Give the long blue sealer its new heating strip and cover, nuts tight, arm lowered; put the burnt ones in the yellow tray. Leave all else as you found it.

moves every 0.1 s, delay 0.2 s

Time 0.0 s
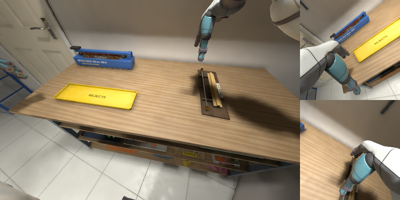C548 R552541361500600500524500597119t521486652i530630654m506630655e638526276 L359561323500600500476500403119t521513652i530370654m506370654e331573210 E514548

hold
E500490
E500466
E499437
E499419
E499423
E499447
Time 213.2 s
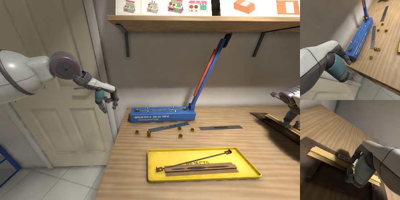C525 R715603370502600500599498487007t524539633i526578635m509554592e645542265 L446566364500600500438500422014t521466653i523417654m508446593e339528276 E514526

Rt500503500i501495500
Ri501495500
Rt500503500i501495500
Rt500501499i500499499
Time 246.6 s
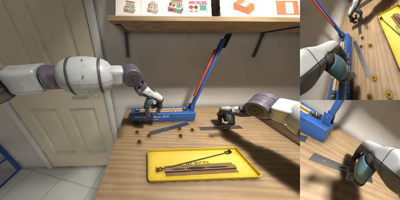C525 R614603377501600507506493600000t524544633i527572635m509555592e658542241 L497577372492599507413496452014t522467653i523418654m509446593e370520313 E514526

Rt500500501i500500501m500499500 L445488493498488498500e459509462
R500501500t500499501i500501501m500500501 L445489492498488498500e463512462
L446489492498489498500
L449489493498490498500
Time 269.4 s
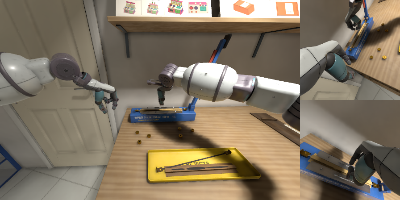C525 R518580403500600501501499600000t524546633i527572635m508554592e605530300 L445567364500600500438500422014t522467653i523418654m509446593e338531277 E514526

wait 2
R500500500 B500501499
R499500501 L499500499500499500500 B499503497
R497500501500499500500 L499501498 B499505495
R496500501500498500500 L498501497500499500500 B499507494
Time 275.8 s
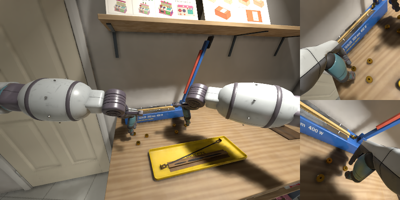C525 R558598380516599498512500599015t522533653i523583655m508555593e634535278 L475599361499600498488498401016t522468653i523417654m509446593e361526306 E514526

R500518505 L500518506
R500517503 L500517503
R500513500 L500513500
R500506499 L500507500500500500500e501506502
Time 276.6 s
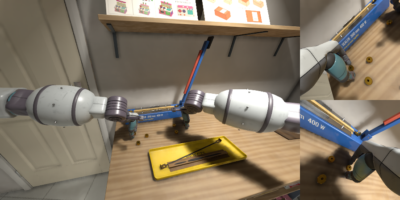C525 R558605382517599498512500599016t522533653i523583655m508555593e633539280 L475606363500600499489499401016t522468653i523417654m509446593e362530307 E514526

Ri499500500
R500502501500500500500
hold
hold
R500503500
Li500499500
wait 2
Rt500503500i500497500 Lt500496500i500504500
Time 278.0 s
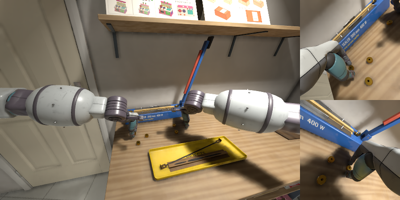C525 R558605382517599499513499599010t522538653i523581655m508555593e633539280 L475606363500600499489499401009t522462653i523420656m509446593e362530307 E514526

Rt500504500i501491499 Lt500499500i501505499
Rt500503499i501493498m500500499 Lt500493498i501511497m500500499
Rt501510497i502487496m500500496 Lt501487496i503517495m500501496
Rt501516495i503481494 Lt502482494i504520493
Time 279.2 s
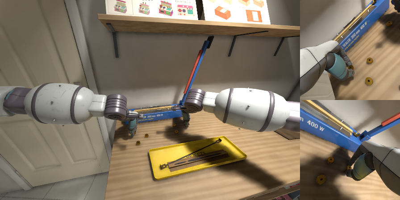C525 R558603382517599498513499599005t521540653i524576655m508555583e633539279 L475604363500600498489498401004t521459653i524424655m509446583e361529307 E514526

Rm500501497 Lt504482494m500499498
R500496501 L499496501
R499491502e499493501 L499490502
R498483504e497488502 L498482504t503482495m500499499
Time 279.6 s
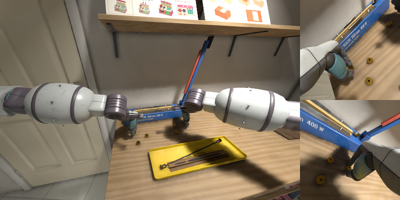C525 R558603382517599498513500599006t522539653i523576656m509556579e633538279 L475604363500600498489498401004t521459653i524424656m509445580e361528307 E514526

R498477505e497488502 L497475506
R498469509501500500500e496487503 L495468510501500500500
R496465512e493483505 L493464513
R493464520501500500500 L489463522501500500500
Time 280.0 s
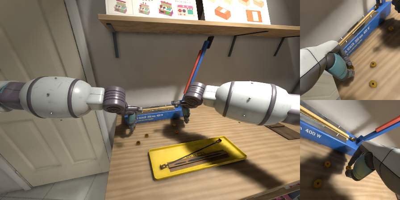C525 R558593384517599499513499599007t522539653i523576656m509556579e631533280 L473594365500600499489499401005t522460653i524424656m509445579e360525305 E514526

R491470529501500500500 L485471531502500500500
R490483534501499500500t501510497 L482486536e495501496
R489492537t501509498 L481494538e498505499
R490498534t501510498 L483500534501500500500
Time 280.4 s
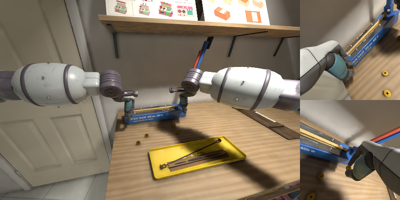C525 R554581395516599500512498599006t522539653i523576656m509556579e624528287 L468582377500600500488500401005t522460653i524424656m509445579e359522303 E514526

R492499528t501511497i502488496 L486499527
R494499519502500500500t501513496i502487495 L490499519
R496500512t502515495i503485495 L494499512
R498500507t502513496i502487496 L497500507
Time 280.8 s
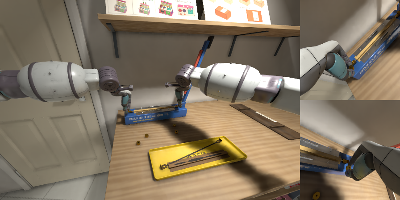C525 R551581407516599500512498599006t522540653i524576655m509556579e615529293 L461582389500600501488501401005t522460653i524424656m509445579e359523303 E514526

Rt501508498i501492498e498496501 L499500503501500500500
hold
hold
hold
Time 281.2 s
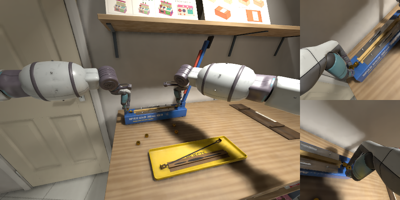C525 R550580409516599501512497599006t522540653i524576655m509556579e614528294 L461581391500600501488501401005t522460653i524424656m509445579e359523303 E514526

hold
Lt504481494i502519493
R501501500
hold
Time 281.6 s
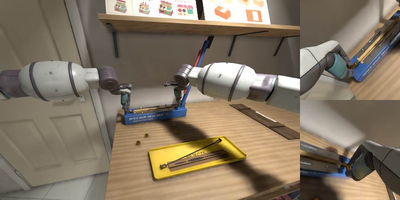C525 R550580409516599501512497599006t522540653i524576655m509556579e614528294 L461581391500600502488502401005t522460653i524424656m509445579e359523303 E514526

hold
hold
R499500504 L502501503
R498500508 L505501507
R497501512500501499500 L509501511
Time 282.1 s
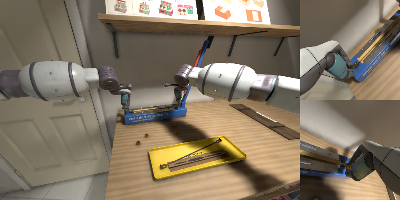C525 R550580409516599501512497599006t522540653i524576655m509556579e614528294 L461581391500600502488502401005t523460653i524424655m509445579e359523303 E514526

R498502513 L511502513
R498501511 L508502510
R499500507 L505501506
hold
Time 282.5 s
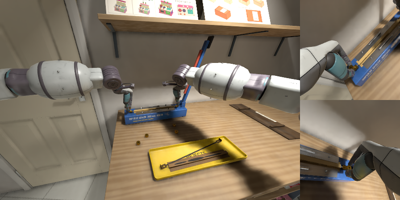C525 R549581414517599501513497599006t522540653i524576655m509556579e610529297 L464582396500600501488501401005t523460653i524424655m509445579e363522307 E514526

hold
L500500500
hold
hold
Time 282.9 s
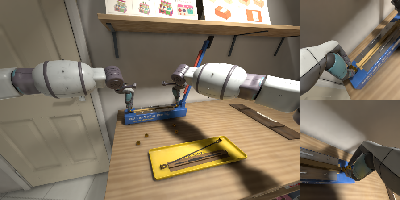C525 R549581415517599501513497599006t522540653i524576655m509556579e609529298 L465582397500600502488502401005t523460653i524424655m509445579e364522308 E514526

hold
R500499500
hold
hold
hold
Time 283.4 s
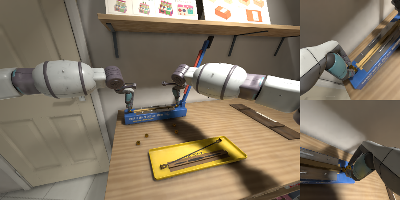C525 R549581415517599501513496599006t522540653i524576655m509556579e609529298 L465582397500600502488502401005t523460653i524424655m509445579e364522308 E514526

R499501501 L500501500
R499503501 L500503500
R500505500 L500504500500500499500
R500505500 L500504500
R500504500 L500503500
R500503500 L500502500
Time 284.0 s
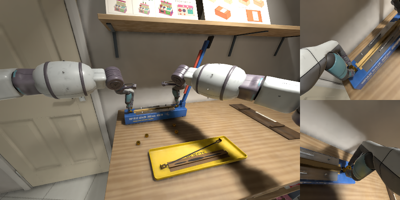C525 R549582415517599501513497599006t522540653i524576655m509556579e609530298 L465583397501600502488502401005t523460653i524424655m509445579e364522308 E514526

R500503500 L500503500
R500503500 L500504500
R500504500 L500504500
R500504500 L500503500
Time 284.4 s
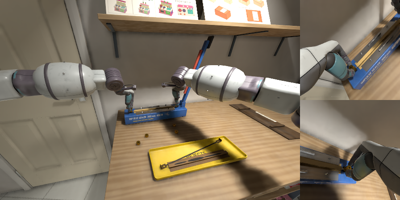C525 R549583415517599501513496599006t522540653i524576655m509556579e609531298 L465585397501600502488502401005t523460653i524424655m509445579e364523308 E514526

R500504500 L500503500
hold
hold
Lt501481494i503518494
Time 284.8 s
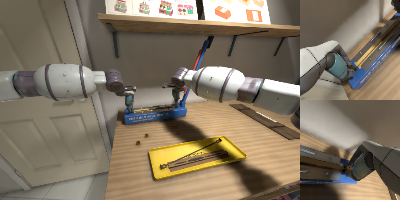C525 R549585415517599501513497599006t522539653i524576655m509556579e609531298 L465586397501600502488502401005t523460653i524424655m509445579e364523308 E514526

hold
Rt501506499i501495499 Lt501487497i502512497
Rt500501500i500499500 Lt501497499i501503499
Rt500499500i500501500 Lt501500500i500500499
Lt501501500i500500499
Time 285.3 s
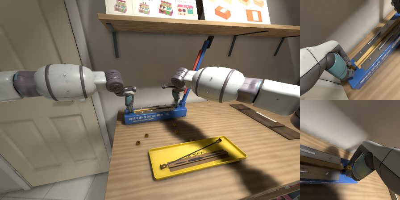C525 R549585415517599501513496599007t522539653i524577656m509556579e609531298 L465586397501600502488502401006t522460654i524423656m509445579e364523308 E514526

Rt500499500i500501500 Lt500501500i499500500
Rt500499500 Lt500501500i500499500
Rt500497500i499503500 Lt500504500i499497500
Lt500505500i499496500
Rt500499500m500500502 Lt500503500i500497500m500500502
Rm500501505 Lt499500500i500499500
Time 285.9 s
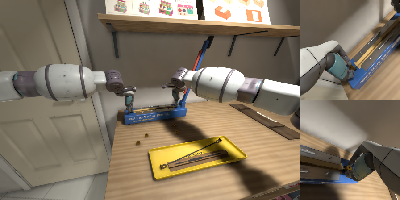C525 R549585415517599501513496599012t521536653i523580656m509556579e609531298 L465586397501600502488502401011t522464654i523420655m509445579e364523308 E514526

R502500502500499501500i500500499m500499506 L499500498i500501500m500502509
R506499507m500498509 L495499492500500501500m500501509
R508499511m500499506e497497501 L494499488t500499500m500500505
R501499508m500501504e495497503 L501499490i500502499m500500503e496502498
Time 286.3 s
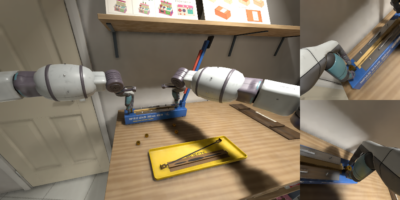C525 R549585416516599501512497599013t521535653i523581655m509555584e609532298 L465586396501600502488502401012t522465654i523418655m509446585e363523307 E514526

R493499505501500500500t499506499m500500503 L508500495i501507498m500500503e504502504
R488500504t500509498m500500502 L513501496i502511498
R487499505t503511498m500500502 L515500495i502513498m500500503
R486498506t505514498m500500501 L514499493i502515497
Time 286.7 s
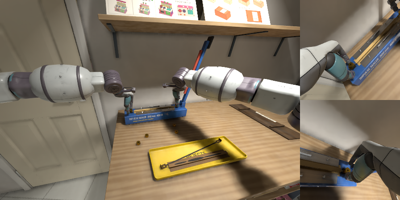C525 R549585419516599501512497599020t517527654i523581655m509555590e607531299 L465586393500600502489502401016t522465654i522410656m509446590e363523307 E514526

R488497502t505516497 L511499498i502514497
R492498488t503514497 L507499513i501509498
R499500477t500503499m500500501e516494490 L503500524i500498501
R507502482t499495501e516496490 L497501518i499494502e504503504
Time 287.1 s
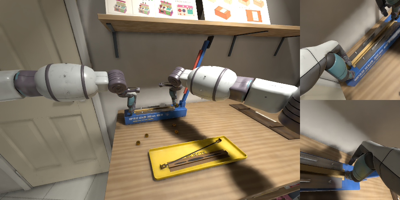C525 R544584419516599502512496599008t523540652i523581655m509555592e605531300 L471585393500600502488502401008t522465654i524426653m509446592e367522310 E514526

R510501492t498494502i500499500 L491502508
R510502496t499495501 L487503504i499497501
R512500496 L486500505
R515502495 L487500505t496498499i500499500
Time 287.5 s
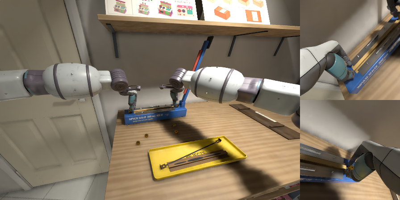C525 R545585413516599503511496599011t522537653i523582655m509555592e610531297 L469586399500600501488501401011t524465654i523421655m509446592e367523311 E514526

R515502499i500494499 L488500501t494494498
R510503514i501490499 L492500487t494490498
R504502524i501489499 L496500477t496490498
R495501517i500495499 L502501482t499496499
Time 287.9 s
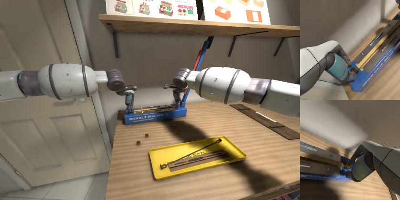C525 R550585413516599503511496599014t522536653i523585655m509555592e612532296 L464586399500600502488502401015t522469654i523420655m509446592e363523308 E514526

R489499507i499501500e489495506 L509501492t501501500
R487499504t503506500e490496505 L514501495t502502501i501509499e507500506
R486499505t505509499i500503500e489498506 L515500495t502502501i502512498e509502508
R486499506t506512499 L514500494i502514497
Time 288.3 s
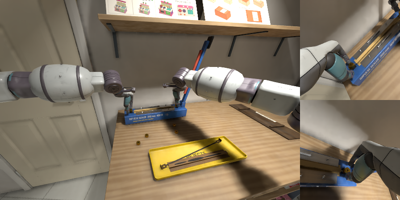C525 R549585419516599501512497599018t517528654i523578655m509555592e607531299 L465586394500600502489502401014t520463653i522410656m509446592e363523307 E514526

R488497502t505514498i500501500 L511499499i502514497
R492498487t503513498 L507499513i501509498
R498500477t500503499 L503500523i499498501
R506501482t498497501 L497501518i499495502
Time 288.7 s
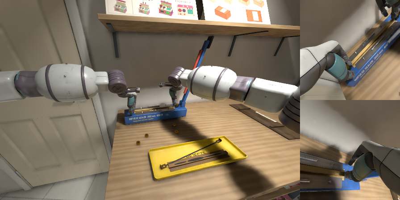C525 R544584419516599502512496599009t523539653i523580655m509555592e605531300 L471585393500600502488502401008t521464653i524425654m509446592e367522310 E514526

R511502492t498495501 L491502508i499495501
R511501496 L487502504i500497500
R512501496t499498500e509497494 L486501504
R515502495 L486501505t495498499i500499500
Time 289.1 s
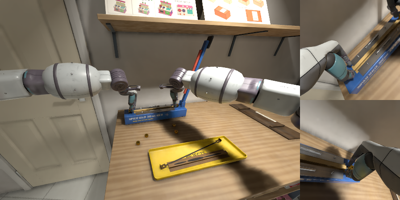C525 R545585413516599503511496599011t522537653i524582655m509555592e610531297 L469586399500600501488501401011t524465654i523421655m509446592e367522311 E514526

R515502500i499494499 L488500501t494495498
R510503514i500490498 L492500487t494491498
R504502523i501490498 L496500477t497492498
R495501517i500496499 L502500483e495504496
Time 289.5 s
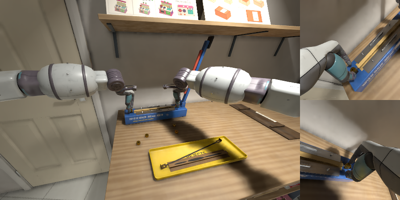C525 R550584413516599503511496599013t521536653i522584655m509555592e612531296 L464586399500600502488502401015t521468654i523420655m509446592e363523308 E514526

R490499507i500501501 L509500492t501500500e504502504
R487500504 L514501496t502502501i501509499
R486499505t506509499 L516501495i502512498
R486498506t507512499i500501500 L514500494i502514498
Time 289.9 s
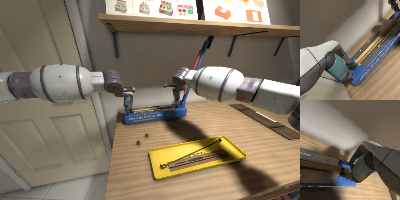C525 R549585419516599501512497599018t517528654i523579655m509555592e607532299 L465586393500600502489502401014t520462652i522410656m509446592e363523307 E514526

R488498502t506514498 L511499498i502513497
R492499488t503512498e505493496 L507499513i501508498
R498500477t500502500 L503500523i499499500
R506501482t498497501 L497501518i499495502e504503504
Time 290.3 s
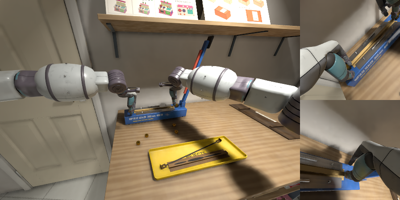C525 R544584419516599502512496599009t524539653i523580655m509555592e605531300 L471585393500600502488502401008t521464653i524425653m509446592e367522310 E514526

R510504491t498495501 L491503508
R511502496t498497500 L487502505
R512500496t499498500 L486500505i500499500
R515501495 L486500505
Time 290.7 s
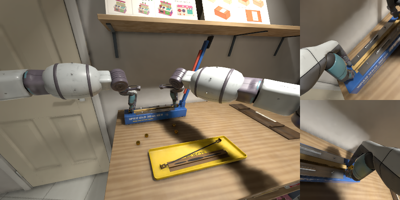C525 R545585413516599502511496599011t522537653i524582655m509555592e610531297 L469586399500600501488501401011t523465654i523421655m509446592e367522311 E514526

R515502500i499493499 L488500501t494494499
R510503514i500489498e494500504 L492501487t495491498
R504502524i501489498e484499510 L496501477t497491498
R496500518 L502500483t499496499
